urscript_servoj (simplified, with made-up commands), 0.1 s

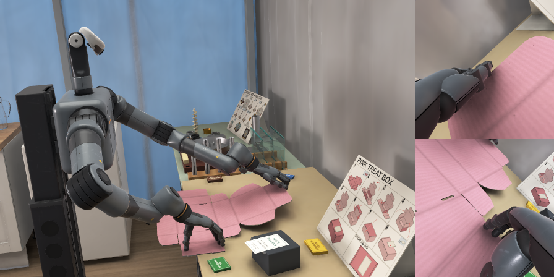R joints 5 80 -62 129 -7 -42 82, 398 -226 797, 3 0 -100, 98 20 3, 96, tips 18 -9 122, 29 106 123, 6 105 125, -18 107 121. L joints 49 23 -62 64 16 -44 59, 730 48 827, 17 -2 -99, -97 15 -17, 0, tips 67 -95 80, 27 -81 105, 6 -85 111, -16 -79 106. Torso joints 681. Base. Camera 266 -1598 1562, 12 95 -28, 99 -14 -6
right: servoj([0.0915, 1.3889, -1.0769, 2.2529, -0.1255, -0.7334, 1.4266])
right: rq_move(0)
right: set_thumb([0.018, -0.009, 0.122])
right: set_index([0.029, 0.106, 0.123])
right: set_middle([0.006, 0.105, 0.125])
right: set_ring([-0.018, 0.107, 0.121])
left: servoj([0.8580, 0.4018, -1.0847, 1.1083, 0.2708, -0.7609, 1.0324])
left: rq_move(255)
left: set_thumb([0.067, -0.095, 0.080])
left: set_index([0.027, -0.081, 0.105])
left: set_middle([0.006, -0.085, 0.111])
left: set_ring([-0.016, -0.079, 0.106])
set_torso([0.681])
set_base([0.000, 0.000, 0.0000])

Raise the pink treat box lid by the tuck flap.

right: servoj([0.1021, 1.3812, -1.0887, 2.2357, -0.1025, -0.7250, 1.4107])
right: rq_move(1)
right: set_thumb([0.017, -0.007, 0.122])
right: set_index([0.029, 0.107, 0.124])
right: set_middle([0.006, 0.107, 0.125])
left: servoj([0.8454, 0.4760, -1.0392, 1.3198, 0.2759, -0.9160, 1.0341])
left: set_index([0.028, -0.081, 0.104])
